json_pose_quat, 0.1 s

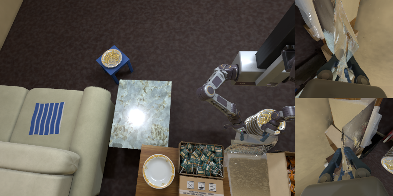R 446 -98 679, 75 36 -56, -52 -20 -83, 1. L 444 34 676, 74 -36 -56, 53 -20 82, 2. Base. Camera 666 -554 1987, -34 -14 -93, -8 99 -12
{"right": {"position": [0.446, -0.098, 0.679], "rotation": [0.404, -0.738, 0.485, -0.240], "gripper": 0.001}, "left": {"position": [0.444, 0.034, 0.676], "rotation": [0.402, 0.738, 0.487, 0.238], "gripper": 0.002}, "base": [0.000, 0.000, 0.000]}

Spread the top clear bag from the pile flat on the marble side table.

{"right": {"position": [0.440, -0.102, 0.753], "rotation": [0.394, -0.739, 0.494, -0.232], "gripper": 0.000}, "left": {"position": [0.439, 0.032, 0.750], "rotation": [0.392, 0.740, 0.495, 0.231], "gripper": 0.000}}
